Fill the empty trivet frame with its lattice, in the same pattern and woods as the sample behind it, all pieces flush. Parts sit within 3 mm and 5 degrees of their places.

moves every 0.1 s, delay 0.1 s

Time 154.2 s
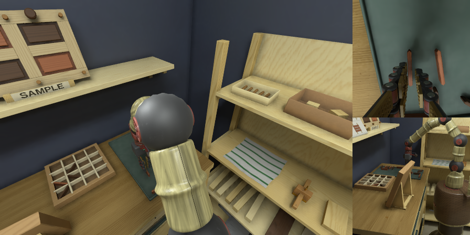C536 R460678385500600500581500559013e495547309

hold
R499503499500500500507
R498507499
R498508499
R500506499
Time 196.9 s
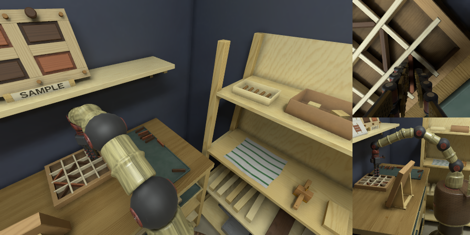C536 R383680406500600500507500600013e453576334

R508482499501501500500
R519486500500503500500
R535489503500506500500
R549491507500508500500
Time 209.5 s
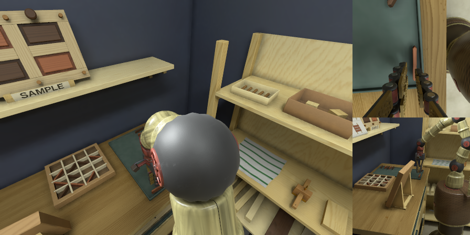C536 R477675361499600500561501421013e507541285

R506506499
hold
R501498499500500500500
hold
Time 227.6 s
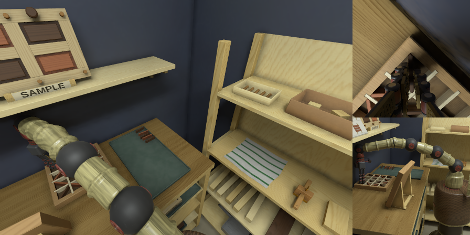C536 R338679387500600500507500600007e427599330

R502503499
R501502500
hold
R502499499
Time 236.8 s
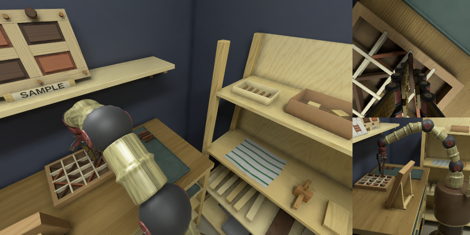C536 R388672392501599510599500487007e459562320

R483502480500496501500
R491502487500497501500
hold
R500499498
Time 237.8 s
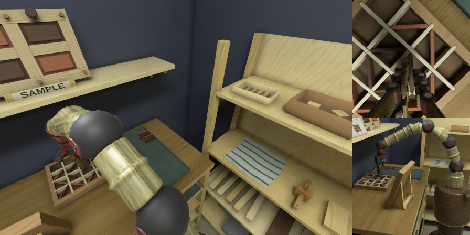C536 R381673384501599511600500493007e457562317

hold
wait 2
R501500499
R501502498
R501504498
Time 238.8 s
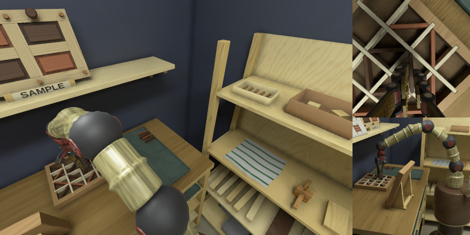C536 R381676384501599512600500493007e457563317

R501501498497500500500
R501501500494500501500
R501503501493500501500
R501503501494500500500
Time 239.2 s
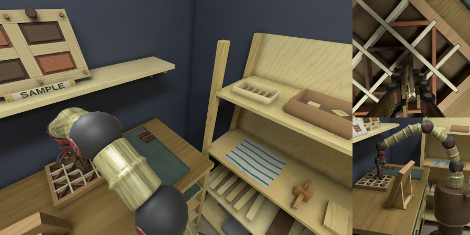C536 R381677383500600507600500493007e456564319

R501504501496500500500
R501504501497500500500
R502503500
R502503500
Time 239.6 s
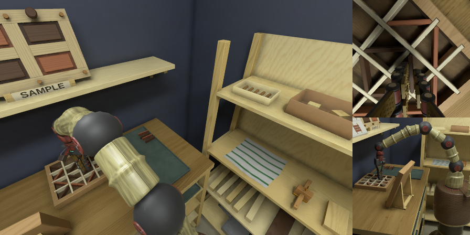C536 R381679384500600500600500493007e455567322

R501503499
R501503499
R501502499
hold
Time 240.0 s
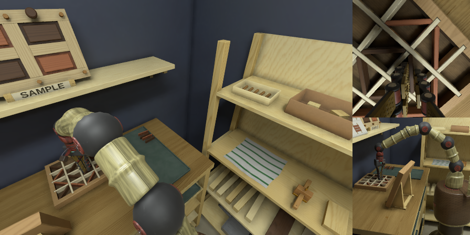C536 R381681384500600500600500493007e455567323

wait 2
R501499500500500500510
R501499500500500500506e495498504
Re495499504
hold
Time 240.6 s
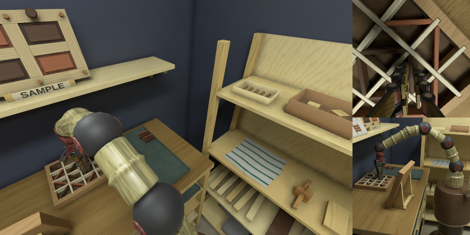C536 R381681384500600500600500493007e454566323

hold
R501499499
hold
R500493499
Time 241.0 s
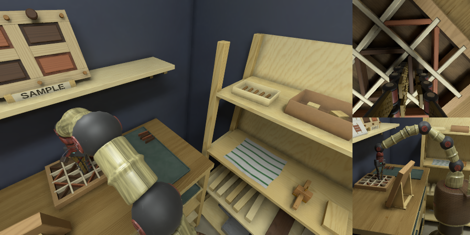C536 R381682384500600500600500493013e454567323

R500485500
R502481503501502501500
R507482508500503500500
R518487519500507500500
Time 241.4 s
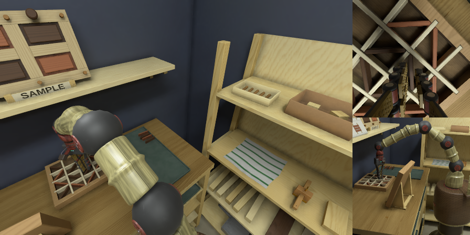C536 R382678385500600501600500492013e455565322

R528492533500511500500
R536495544500515500500
R541497552500517500500
R543498554500518500500
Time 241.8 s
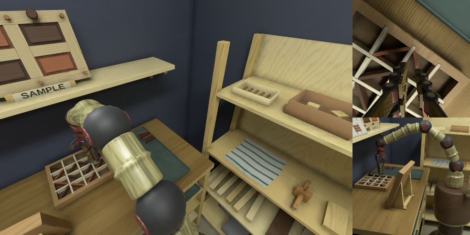C536 R394674401500600500597500474013e462566331

R545499554500519500500
R544498554501519500500
R544499553501518499500
R543499552501518499500
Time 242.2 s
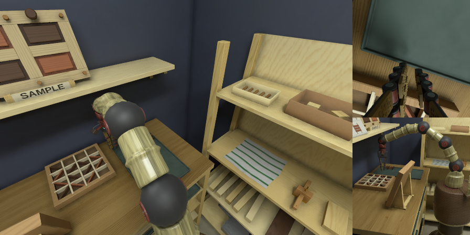C536 R413674424499600499586500448013e468571343

R543498553501518499500
R542498552501518500500
R541499550501518500500
R536501543501515499500
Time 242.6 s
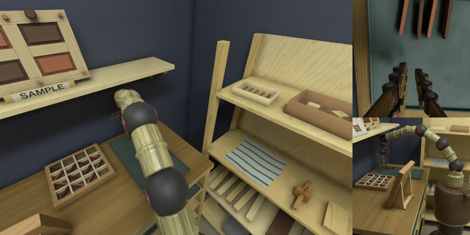C536 R429674444500600499571500429013e473578353

R529504534501512499500
R519508523501508500500
R511509512501505500500
R505506505
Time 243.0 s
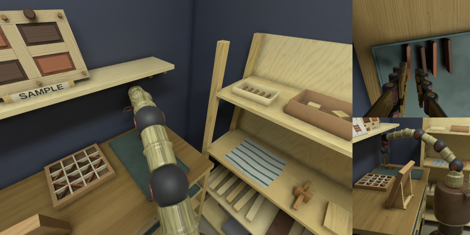C536 R441677460500600499556499417013e478589363

hold
hold
R500498498501500500500
hold
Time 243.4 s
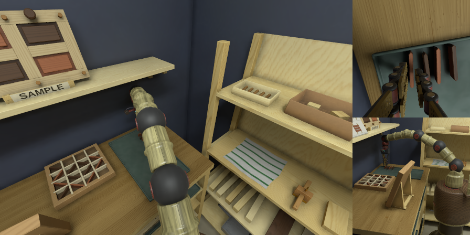C536 R443679462500600499555500416013e478590364

hold
R500501498
R500505498
R500507498
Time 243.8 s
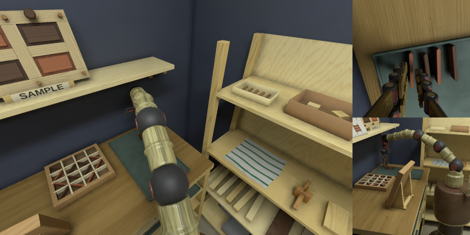C536 R443679462500600500555500416013e478590364

R501506498
R501505498
R501505499
R500503499
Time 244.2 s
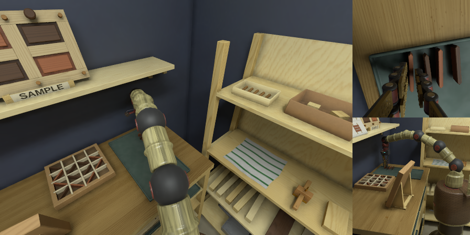C536 R443683462500600500555500416013e478591365

hold
hold
hold
R501498498
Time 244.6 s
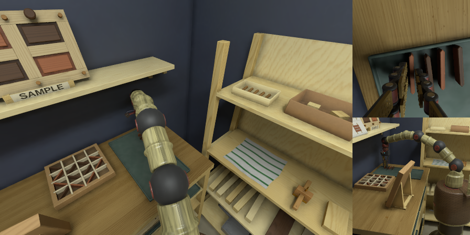C536 R442684462500600500555500416013e478592365

hold
R501498498
R501498497
hold
hold
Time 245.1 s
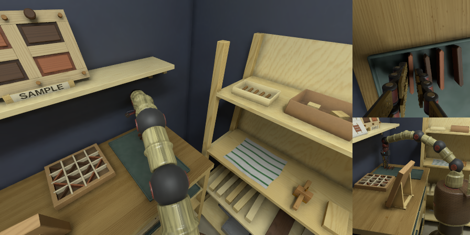C536 R443684462500600500555500416013e478591365

hold
R500498498500500500487
R500498498
hold
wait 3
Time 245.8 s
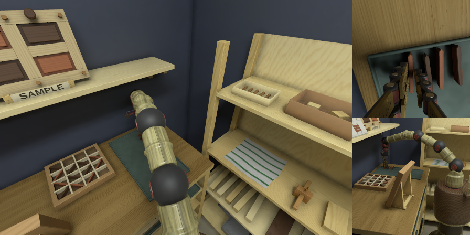C536 R443684461500600500555500416008e478591365

hold
hold
R501496498
R501490498
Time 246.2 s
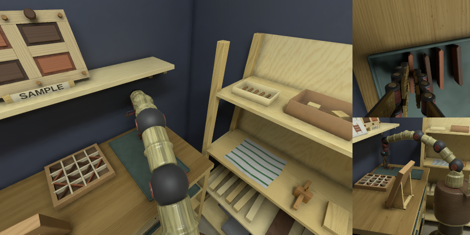C536 R443684461500600500555500416007e478591365

R501483499
R500479499
R499480497
R497481492500498499500
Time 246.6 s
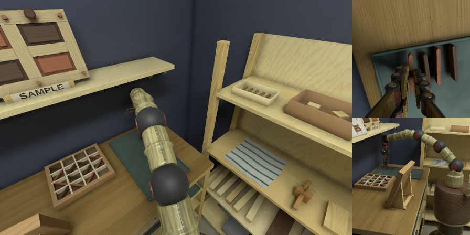C536 R443679462500600500555500416007e478590364

R493484484501494499500
R486488469501488499500
R479493454501483499500
R473495443501481499500
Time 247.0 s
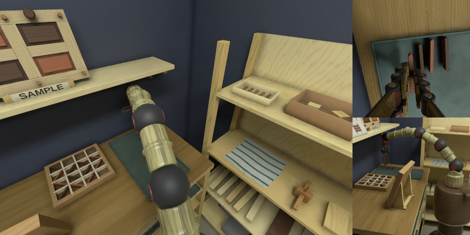C536 R438673452501600501565500424007e476578354

R470497438501481499500
R468498438500482499500
R466499439500482499500
R463498442500483500500
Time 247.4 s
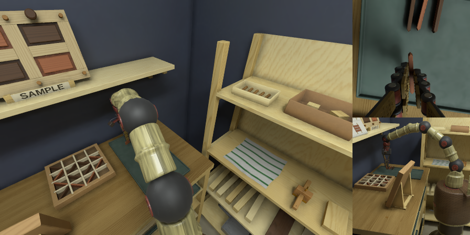C536 R426673430502600504582500442007e473567341

R459498444500484500500
R454498448500485500500
R449498452500485500500
R444498459501486500500
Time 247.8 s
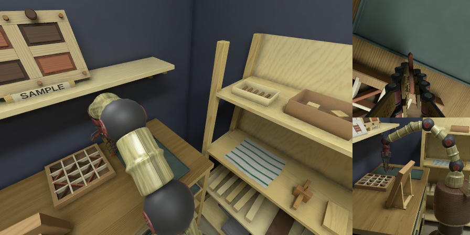C536 R408673407502600506593500464007e468561328

R440498467501488500500
R436498477501489500500
R434499488501490501500
R435499498501492501500
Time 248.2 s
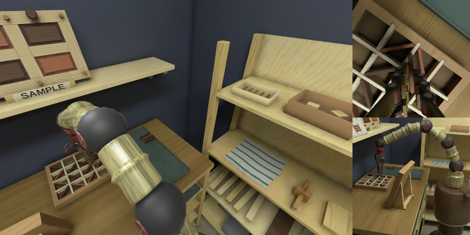C536 R379672392502600508599499484007e451568324

R440499506501495501500
R450500511501497501500
R462501512501498501500
R475501511502498502500
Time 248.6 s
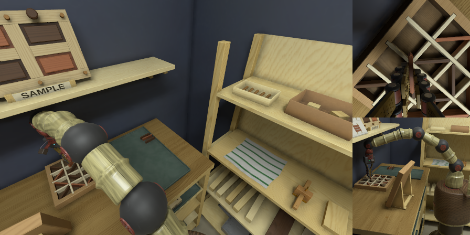C536 R356673394502600509600499492007e437584328

R486500508
R495499503501500501500
R500498501
hold
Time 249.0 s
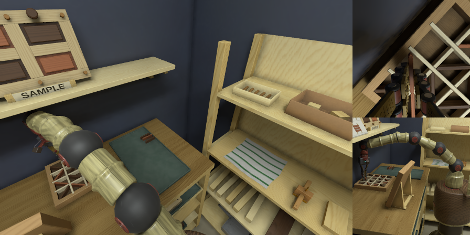C536 R350674396501599511600500493007e435587329

hold
hold
hold
R502498501
hold
